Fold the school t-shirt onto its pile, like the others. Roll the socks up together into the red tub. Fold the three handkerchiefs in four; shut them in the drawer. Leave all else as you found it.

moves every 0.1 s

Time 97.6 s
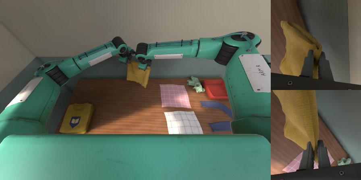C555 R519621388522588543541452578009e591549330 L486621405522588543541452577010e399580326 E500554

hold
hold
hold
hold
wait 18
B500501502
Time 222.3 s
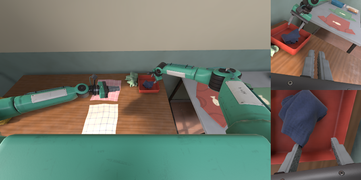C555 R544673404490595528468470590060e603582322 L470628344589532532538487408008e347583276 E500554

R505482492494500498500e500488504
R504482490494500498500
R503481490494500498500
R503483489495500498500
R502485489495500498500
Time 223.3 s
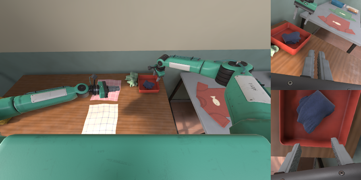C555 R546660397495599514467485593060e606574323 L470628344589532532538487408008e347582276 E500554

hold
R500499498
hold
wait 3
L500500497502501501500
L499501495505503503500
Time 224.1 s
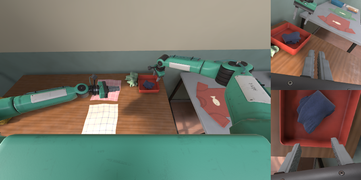C555 R546660397495599514467485593060e606574323 L470628343589533532537489408008e347582276 E500554

L498504493509506505500
L498506491513508508500
L496509489516511510500
L494510487520514512500e499498498
L492514484523517513500e498497497
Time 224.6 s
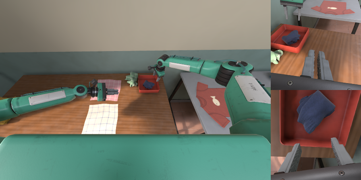C555 R546660397495599514467485593060e606574323 L467633338588540525517521404008e346582274 E500554

L491516483526519515500e498498496
L488519482528522516500e498500495
L485521481530524517500
L482524479532527518500
L479526479532530520500
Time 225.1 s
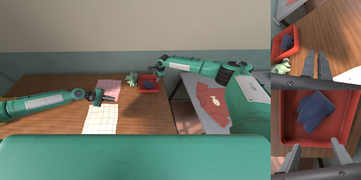C555 R546660397495599514467485593060e606574323 L459644329582556513467565432008e344581270 E500554

L476526480532533520500
L473527481532535520500
L469528481531537520500
L465527482529538520500
L463526483527539520500
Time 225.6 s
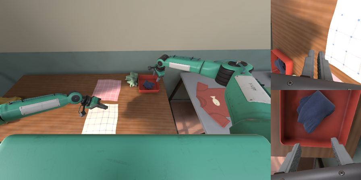C555 R546660397495599514467485593060e606574323 L443658320562578502422562509008e342579266 E500554

L462524485525539520500e497499491
L461521487522540519500e498501491
L460519489518539519500
L459516491516538518500
L461514492513536517500
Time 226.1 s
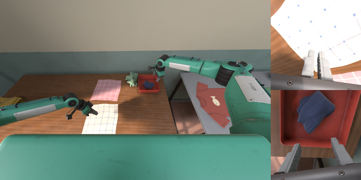C555 R546661397495599514467485593060e606574323 L422669314533594498440522577008e340577260 E500554

L463511493510534516500
L466508495508531516500e499500496
L469505496506527514500e499501495
L473504496504524512500
L477502497503520510500
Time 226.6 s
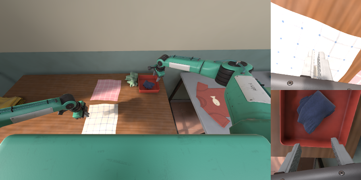C555 R546660397495599514467485593060e606574323 L405673312509600499483503599008e339575257 E500554

L482501498502516509500
L487500498502512507500
L492500498501507504500
L496499498500503502500
L499499499
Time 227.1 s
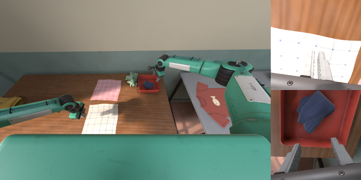C555 R546660397495599514467485593060e606574323 L400673311500600500499500600008e339574256 E500554

hold
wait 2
R497499495
R492499490499501500497 L501499499500500500505
R485499482
R477499474498502499500 L501500499500500500504
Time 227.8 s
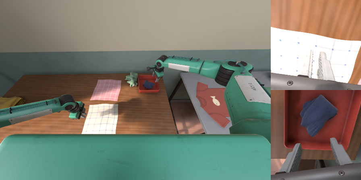C555 R542660394495599513467486594057e606574323 L400673311500600500499500600013e339574256 E500554

R471500467497503499500e491498505
R467500464497503499496e490498505 L500501499
R466501462497503499500e486500507 L500501499
R464501462496503500500 L501501499501500500504
R465501463496504500500
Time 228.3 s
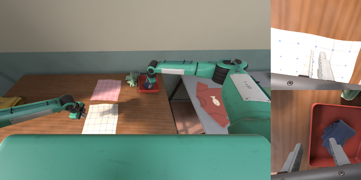C555 R525661376497600508473491596053e601573326 L400674312500600500499500600013e339575257 E500554

R465501463497504499495 L501501499500500500505
R466502463497503499500 L501501499
R465502463496503499500 L501502499
R465502464496503499500e474505508 L501501499
R465502465497503500495 L501501499500500500504
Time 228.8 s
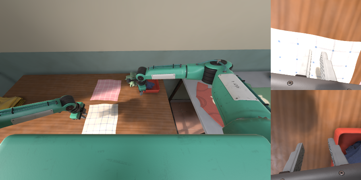C555 R506662357500600502479498598048e590576329 L400675312500600500499500600018e339575257 E500554

R465503466498503500500 L501501499
R465504465498504500500 L501502499
R464505466499504500500 L501502499
R464508467500504500495 L501502499500500500503
R464510467500504500500e465512502 L501502499
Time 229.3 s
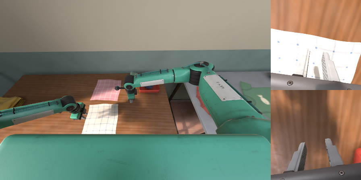C555 R487665340500600500485500599038e576582331 L400676311501600500499500600025e339576257 E500554

R465512467500505500497 L500503499
R464514468500505500500 L501503500
R464516468500504500500 L501503500501500501504
R464517468500504501500 L501504499
R465517469500504501496 L501504499500500500500
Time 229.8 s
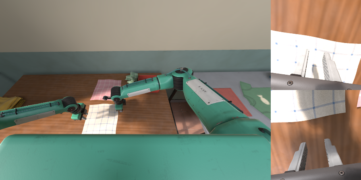C555 R468673324500600500494500600035e557591330 L400679312500600500499500600029e340577258 E500554

R468517472500504500500 L501503499
R472515476500503500500e468513490 L501502499
R480510483 L501502499
R489506489500501501500
R496503495 L501500499
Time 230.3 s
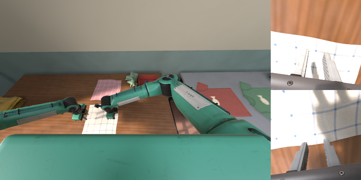C555 R456680313500600500498500600031e544597326 L400681312500600500499500600029e341578259 E500554

hold
hold
hold
R501500499 L501501499
R502503499 L501503499
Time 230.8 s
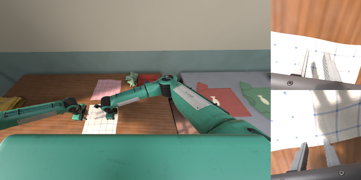C555 R455681313500600500498500600031e543598325 L400682312500600500499500600029e341578259 E500554

R503508499 L502507498
R503511499 L502511498
R503514498 L502514498
R502516499 L501515499
R502516499 L501515499
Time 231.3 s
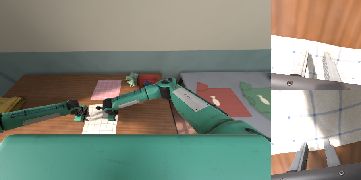C555 R456688313500600499498501600031e543601324 L400688311500600500499500600029e342582260 E500554

R501513499 L501513498
R501509499 L501508499
R501505499 L501504499
R501503499501500500497
R501503500500500500509
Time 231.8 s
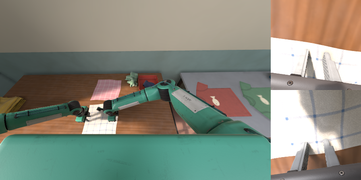C555 R455691313500600500498500600029e542604323 L400691312500600500499500600029e342584262 E500554

hold
R501502500500501500500
hold
hold
R501501500500500500494 L501503499500500500495
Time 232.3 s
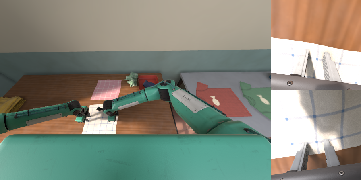C555 R455691313500600500499500600030e542604323 L400691312500600500499500600029e342584262 E500554

R501500500500500500490 L501501499500500500490
hold
R502500500500500500497 L500501499500500499497
hold
hold
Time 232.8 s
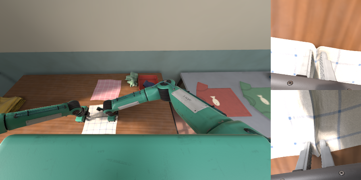C555 R456691313500600500499500600017e542603323 L400691312500600500499500600016e342584262 E500554

hold
R501500500500500500494 L500501498500500500495
hold
hold
hold
R501500500500500500497 L500501498500500501496
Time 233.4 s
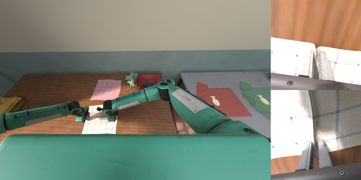C555 R456691313500600500498500600007e542604323 L400691311500600500499500600005e342583261 E500554

R501500500500500500504
R501500500500500500490 L501501499
R501500500500500500503
L501501499500500500495
R502500500500500500495
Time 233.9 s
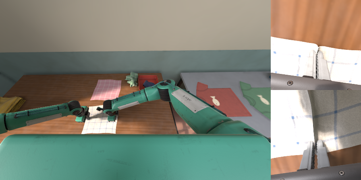C555 R456691313500600500498500600007e542603323 L400691312500600500499500600002e342584262 E500554

hold
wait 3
R501498500 L500499499500499500500
R502494500500499500500 L500496498500498500500
R502488500e501491505 L500490498
R501483499 L501483499
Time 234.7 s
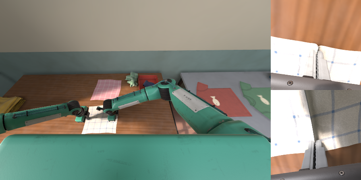C555 R456689313500600500497500600002e543602323 L400689311500600500497500600002e342583260 E500554

R501478498 L501477499
R501473499501499500500 L501473499500500500500
R501471499 L500471499
R501470499500500500500 L500470499
R502467499 L501467500
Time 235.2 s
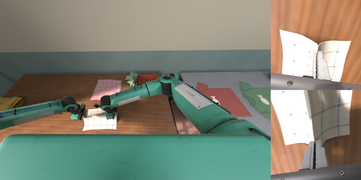C555 R456676313500600500497500600002e544595327 L400676311500600500497500600002e340576257 E500554

R503465499e503481508 L502465500
R503465498500501500500e503480508 L502465500500501500500
R504468498 L503468500
R504476497500501500500 L504476500500502500500
R505485497500502500500 L504485500500502501500
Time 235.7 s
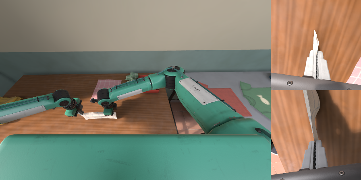C555 R457660313500600500498500600002e547587331 L402660312501600500499500600002e338570254 E500554

R506492495500504500500 L505491503500504501500
R508495493500507500500 L507495506500506500500
R510497490500510499500 L510497508500509500500
R511497487500512499500 L513497510500512500500
R511497484500514500500 L515497512500515501500
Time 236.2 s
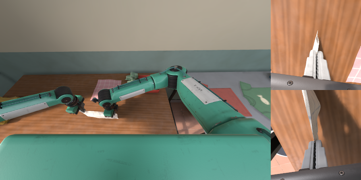C555 R461657309500600500512500599002e550587331 L406657315500600500512500599002e339572258 E500554

R512497482500516500500 L517497513500516501500
R512498481500517500500 L520497514501517500500
R511498481500518500500 L522497515501519500500
R510498480500520500500 L523497515501520500500
R509498480499520500500e502508497 L525498515500520500500
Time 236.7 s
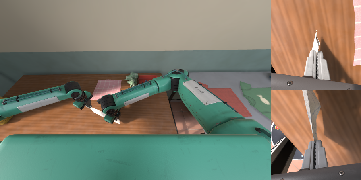C555 R466656299500600500543500590002e553591329 L416656323500600500543500590002e344579269 E500554

R508499481499519500500 L526498514500519500500
R507499482500519499500 L527498513500519501500
R505499483500518499500 L526498512501518501500e515508527
R504499485500517500500 L526499510501517500500
R504499486500516500500 L525499509501516500500
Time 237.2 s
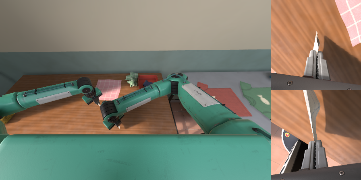C555 R468655291500600500570500571002e553596327 L429656330500600500570500571002e351584282 E500554

R504499487500516500500 L525499508500515500500
R502499488500515500500 L525499507500515500500
R502500489500515500500 L525499506500515500500
R502500489499515500500 L526499505501515500500
R501500489499515500500 L527499505501515500500
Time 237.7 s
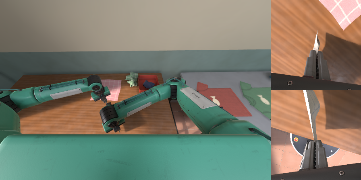C555 R469655285500600500587500549002e553602325 L442656333500600499587500549002e359588293 E500554

R501499490500515500500 L527499505501516500500
R500499491500515500500 L527499504501516500500
R500499492500515500500 L527499503501515501500
R499500492500515500500 L528499502500515501500
R499499493500515500500 L528499501500515500500
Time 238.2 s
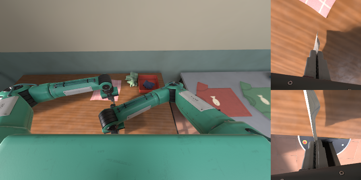C555 R469655282500600500597500523002e552607322 L456656336500600500597500523002e370591303 E500554

R499499494500514500500e499506496 L526499500501514500500
R499499495500512500500e500504498 L523499500501512500500
R500500496499510500500 L519499500501510500500
R500500497499507500500 L513499499500507500500
R500499498500504500500 L508499500500504500500
